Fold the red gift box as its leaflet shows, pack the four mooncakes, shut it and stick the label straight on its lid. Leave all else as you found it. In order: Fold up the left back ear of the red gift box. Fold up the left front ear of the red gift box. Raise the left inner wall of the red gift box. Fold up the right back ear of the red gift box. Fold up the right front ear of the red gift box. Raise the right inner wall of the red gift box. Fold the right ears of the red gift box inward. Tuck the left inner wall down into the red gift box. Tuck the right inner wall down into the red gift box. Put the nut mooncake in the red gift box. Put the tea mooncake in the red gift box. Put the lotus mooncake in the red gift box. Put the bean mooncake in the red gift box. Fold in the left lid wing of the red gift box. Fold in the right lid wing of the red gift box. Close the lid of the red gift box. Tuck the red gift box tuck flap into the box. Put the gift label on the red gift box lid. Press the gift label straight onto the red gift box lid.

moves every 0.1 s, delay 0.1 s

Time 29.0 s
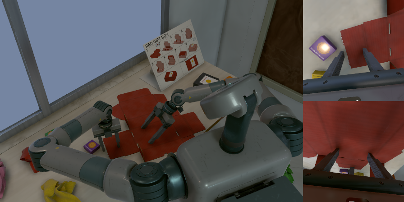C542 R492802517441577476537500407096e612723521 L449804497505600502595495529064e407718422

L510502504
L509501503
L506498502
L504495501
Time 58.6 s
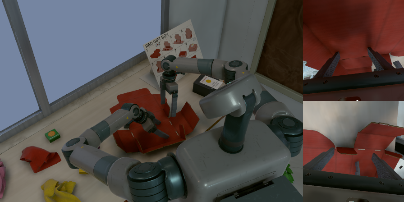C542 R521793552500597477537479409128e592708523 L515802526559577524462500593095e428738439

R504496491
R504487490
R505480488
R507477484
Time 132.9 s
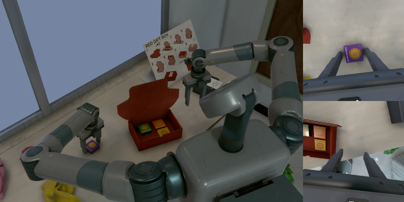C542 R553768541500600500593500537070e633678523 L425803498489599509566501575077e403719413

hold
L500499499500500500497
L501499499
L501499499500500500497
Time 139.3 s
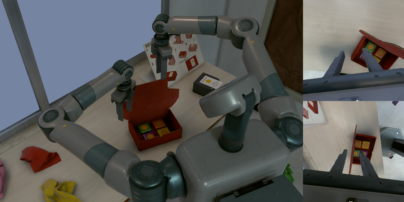C542 R511728547501600498538498407043e590654518 L468754509498600505543496590060e415700441

L485485530497454494497
L486493535497454495500
R502499499 L487498535497456495497
L492500525498468497500
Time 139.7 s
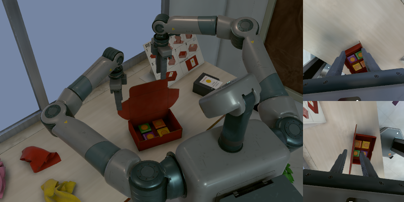C542 R510728546501600498538498407043e590654518 L462747518504600501490499599054e418697445

L496501513500483498497
hold
L500499500501499500497
hold
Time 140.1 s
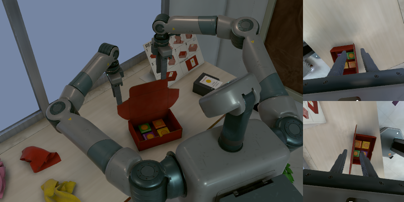C542 R511728547501600498538498407043e591654518 L459748525507600501463502593048e421697448

L501499499500500501497
hold
hold
hold
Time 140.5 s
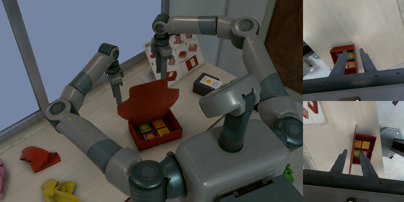C542 R511728546501600498538498407043e591654518 L459748525506600501462502593042e421697448

R501513498 L502513499
R501527497 L503527499
R502539497501500500500 L503538499500500500497
R501539498 L503537500
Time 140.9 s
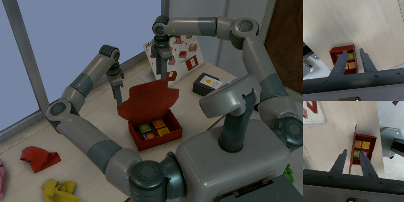C542 R511732546501600498538498407043e591656519 L460751525506600501462502593042e421699448

R501528498 L502525499
R501514498500500500460 L502512498501500500461
R501504498500500500460
R501499498500500500460
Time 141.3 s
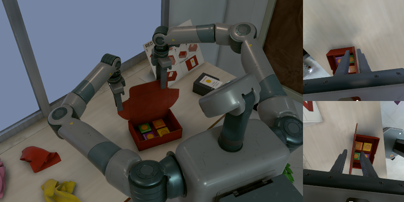C542 R511742546501600499538498407043e591661521 L460761525506600501462502593009e421704447

R501499499500500500487 L501499499
R501499499502500501500
R502499497511500504500
R503500495522500509500e525477496
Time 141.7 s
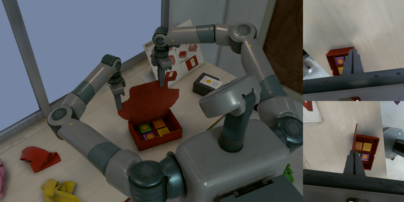C542 R511742546501600499538499407002e591661521 L460761525506600501462501593002e421704447

R505501492531501512500e529469493
R506502490534500513500e524471492
R506503490535500513500e513479493
R505504491535500513500e502492497
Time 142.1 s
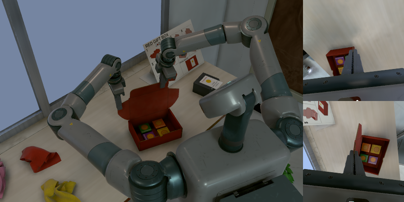C542 R512743544488595529536531412002e600652519 L460761525506600502462500593002e421705447

R504505491535500513500
R504506492535500513500 L500499499499500499500
R503507492536500513500
R503507493535501513500
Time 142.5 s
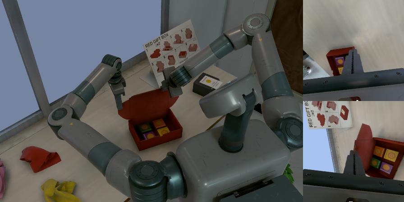C542 R513744541474572564527569433002e601652519 L461761525506600502463500593002e421704447

R501504496518501507500e477525505 L499499498
R501499500494501497538
R514494508477500490500
R535491515471500489500
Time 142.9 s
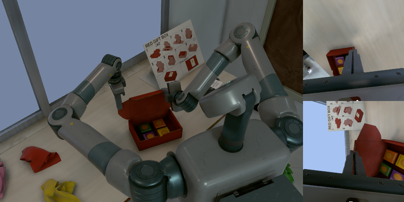C542 R513746540468551580519586452020e593660521 L460761525506600502463501593002e421704447

R548492520470500489500
R548496523468500490500e567487493
R535501521465499490500e548509500
R520505518463499490500e527531509
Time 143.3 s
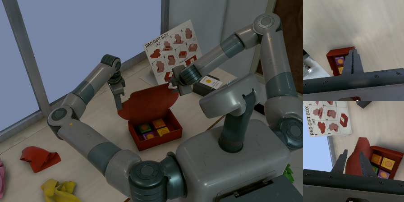C542 R526744546478579558530562427040e614649518 L460761525506600501462501593002e421705447

R511508514462498490500e504542514
R507508511461498490500
R506507509464498491500
R503504504474498494500
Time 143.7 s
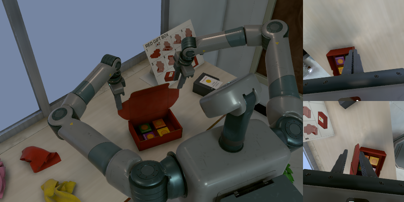C542 R532746553489598519536522409040e620660521 L460761525506600501463501593002e421704447

R501501500
hold
hold
hold
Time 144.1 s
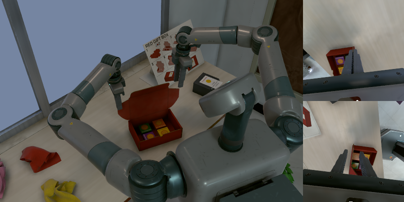C542 R533748555494600496538498407040e614665523 L460761525506600501463501593002e421704447

hold
R499514499
R498528498
R498538497
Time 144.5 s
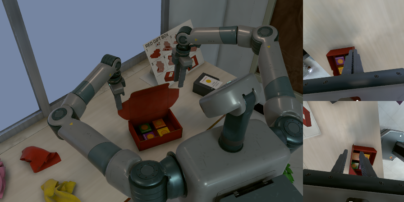C542 R532748555494600496538499407040e614666523 L460761525506600501463501593002e421704447

R498536497
R499525498
R500512498500501500460
hold
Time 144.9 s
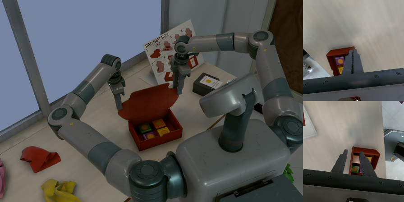C542 R532760554494600496538498407040e612672525 L460761525506600501463501593002e421704447

hold
hold
R501499497501502501500 L501499498501498500500
R503499490504515502500 L505499491503485501500
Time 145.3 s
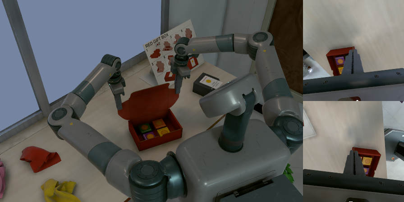C542 R532761554494600496537498407002e612673525 L460761525506600501463501593002e421704447

R505500481506529503500e516485496 L509500482507470502500
R506501474508540505500 L514501477509460502500
R504502471508544506500 L517502475510456501500
R502503471507545508500 L519503478510456499500
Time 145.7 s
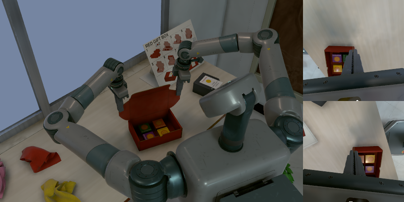C542 R533762550491600504512505401002e617669524 L462762521503600509440494580002e417706442

R499504472506544509500 L520504481510455498500
R496506473506544510500e501505501 L521505483511456497500
R494506474505544511500e497513503 L522506485512456496500
R491507475505544512500 L523507487512456494500
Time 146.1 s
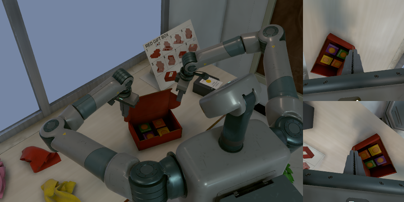C542 R533763541487597518460512409002e621665522 L469763514496598522408488538002e415711438

R489507477505545514500 L523507491513455493500
R487508479504545515500 L523507493514455492500
R486508481504544516500 L523507496514456491500e519526510
R490510484507534515500 L519509495516466494500e511516506
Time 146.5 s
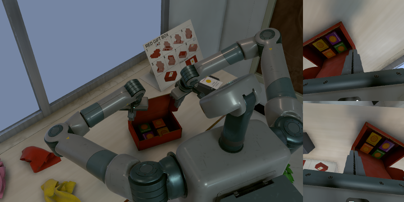C542 R530765533485594532419507442002e618670524 L476766511488594532401493486002e418719439

R496512485512520513500 L513512492518480499500e504511499
R501515486516508510500 L508514489519492504500
R504516487518502508500 L506515487519498506500
R504517488518501507500e485534503 L505516488519500507500
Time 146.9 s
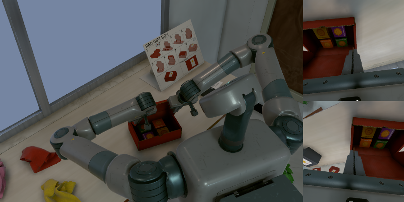C542 R528769528482586547405497468002e612678525 L481770509480586546410502457002e420725439

R504518490519500507500e484538503 L504517490519500508500
R502514492514500506500e485530502 L504513492515500506500
L503507495508500503514
R501503497 L502502498503500501500
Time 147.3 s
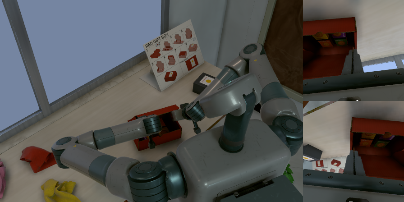C542 R529775525474572564406496467002e608689526 L482775506473572564409504458002e421733434

R501500498500500500500 L501499499
hold
hold
R500500499 L503494495e499491504
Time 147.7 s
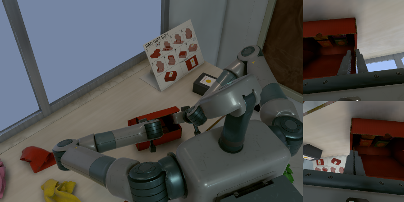C542 R529776524474570566406495467002e607691526 L483776505473570566409504458016e421735434

L505487488e498482509
L508481482e498474514
L508479479e500477513
L499483480499501501500e494482503
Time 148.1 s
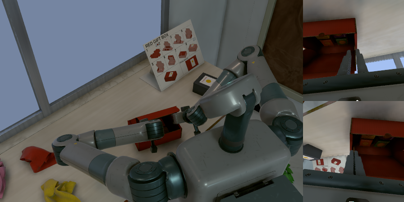C542 R529776524473570566406495467002e607691526 L484772501473570566409504458016e421730436

L485490483499502502500e483486487
L473495486498503503500
L468496489498504503500
L469493496497512499500e461483449
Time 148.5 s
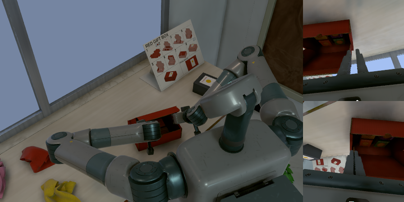C542 R529776524473570566406495467002e607691526 L479769496473571566408502460016e417725434

L471489504496522493500e452482425
L473484510495530488540e451483410
L477480514495533485540e460480417
L480477516496534484540
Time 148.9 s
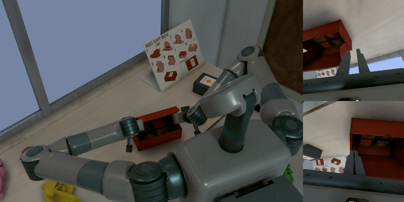C542 R529776524473570566406495467002e607691526 L470766497494576565402507483036e403719413

L487478519496532484518
L493480522496531484500
L499482524496529485540
L507486529496530484540
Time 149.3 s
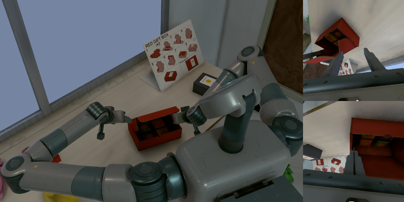C542 R529776524474570566406495467002e607691526 L465760503531577555405525519084e395710397

L518490534495532483522
L527493538494533482500
L533494538494533483500
L534496536494531484500
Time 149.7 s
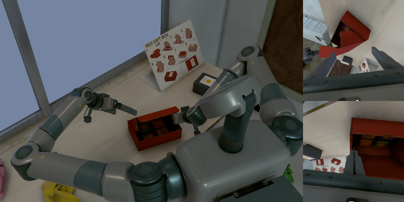C542 R529776524474571566406495467002e607691526 L470757515562571533424544548121e399711409

L532497532495528485500
L528499526496524487500
L523501521496521489500
L520502518497519491500
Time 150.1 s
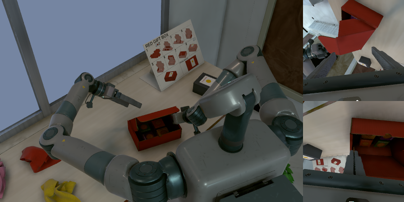C542 R529776524474570566406495467002e607691526 L479757526580560506452558565121e414717434

L521504517497517492500
L529517517499512495500
L536531515501506498500
L536541509503502501500
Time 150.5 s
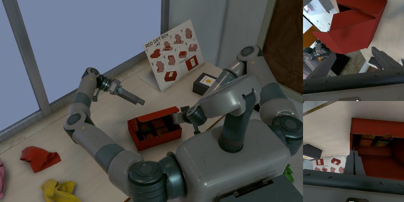C542 R529776524474570566406495467002e607691526 L487760532585552489471564571121e432718453

R501500500500501500514 L529540502504500502500
L518528498504500502500
hold
hold
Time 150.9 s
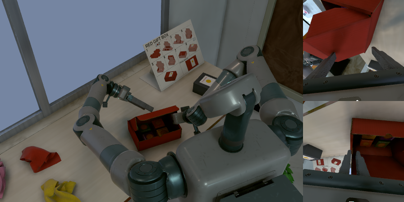C542 R529776524474571566405495468016e606691526 L496772534584553489471561574122e439724456

R501498498
R503492492 L501501498
R506486486
R507480481
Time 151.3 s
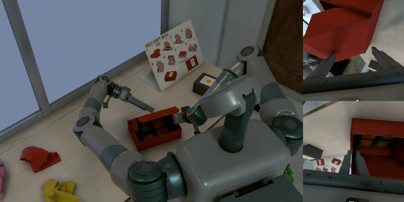C542 R530775523474571566405495468016e606691526 L496773534584553490471561574122e439725456

R510480481
R516485489498498498500e514483500
R525492500496497496500
R530498507494496494500
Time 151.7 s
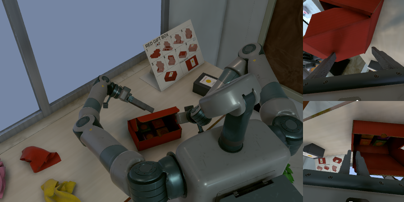C542 R533769518474571565406496467016e607688526 L496773534584553490471561574121e439725456

R530504505493496494500
R521518492492497494500e520501498
R510532477492498495484e498518501 L501500499
R495543465493499496500e472532503 Le503500502
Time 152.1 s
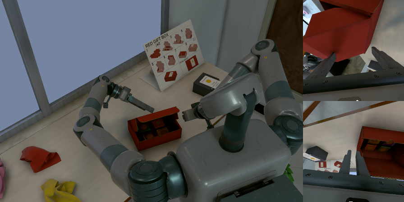C542 R542772519476578558407499463011e619683525 L497773534584553490471561574121e439725456

R480544462495500498500e454541502
R464539465499500500500e437541499
R451532470502500501500
R444526474504500501500
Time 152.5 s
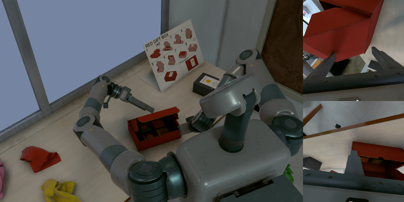C542 R535786507478581554407500463000e606695526 L497773534584553490471561574122e439725456

R442523478504500502500e433533486
R448518486
R456512494 L501500498
R472505499 L503505494
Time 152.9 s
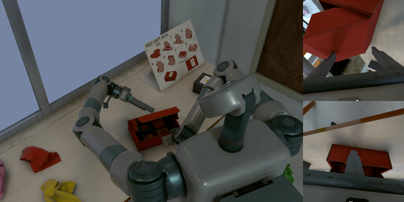C542 R517794501477579557407500463000e583707522 L497773534584553490470561574121e439725456

R486502500 L505510489
L506514486
L506514485
L505512488502500501500
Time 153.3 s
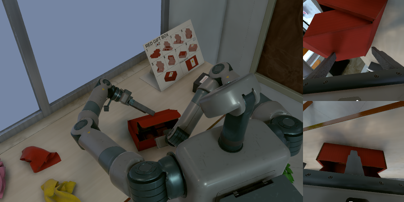C542 R511795501477579557407500463000e578708520 L498776531584554490470561574121e437727453

L504510491503500501500
L503506494503500501500
L502502497
hold
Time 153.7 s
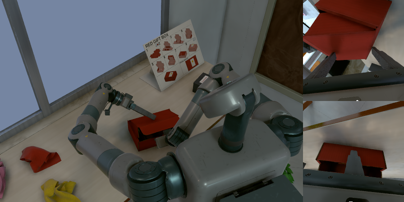C542 R511795501477579557407500463000e578708520 L499779528584554492470559575121e434730450

L501500498501500501500
hold
hold
hold
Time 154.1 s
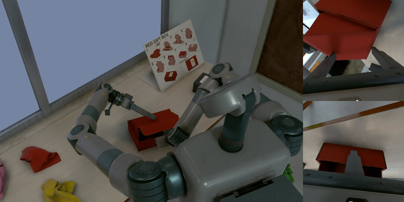C542 R511795501477579557407500463000e578708520 L499779528583555492469558576122e434730449

R508483487499500499500
R516467474498500499500e498483502
R521451468496500498500e501471505
R521446471495500498500e502465504
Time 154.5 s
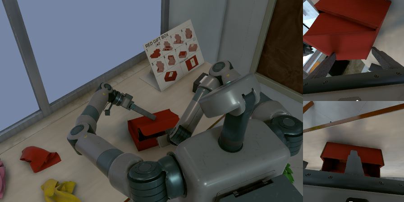C542 R514789496477580556407500463000e578706520 L499779528583555492469558576121e434730449

R517444481e507461506
R513446491e508461504
R508455502506500502500e500466501
R504467509512500504500e490472497
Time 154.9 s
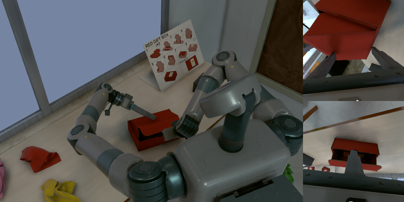C542 R519771491478582553407500462000e579694522 L499779528583555492469558575121e434730449

R499487512512500504500e485479495
R497503513e492490497
R497517510e497502499
R499525507e501515501
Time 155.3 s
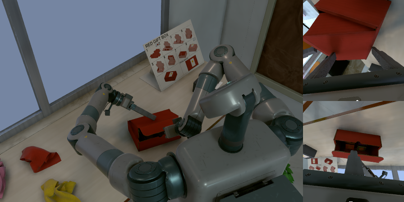C542 R519767495475574562407500462000e575686521 L498779528583555492469558575121e434730449

R499528506e502519500
R498528509e505519501 Le503500503
R496524512e506515501
R495520515e509512502
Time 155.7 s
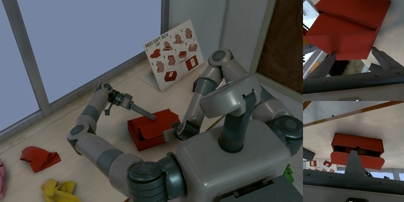C542 R518776497475574562407500462000e575691521 L498779528583555492469558576122e433730449

R494516517e510507503
R494513518
R493510520e515509504
R493507520e515507504 L503500498501501500497
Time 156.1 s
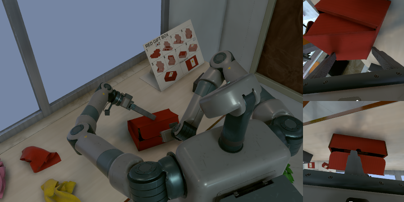C542 R516781502475575562407500462000e577694521 L498779528583555493469557576122e433730449

R495505516499500500500 L503502497504501502500
R497504510497500500500 L504503495508501503500
R499503503 L504504494511500504500
R500501500 L503505494513500504500
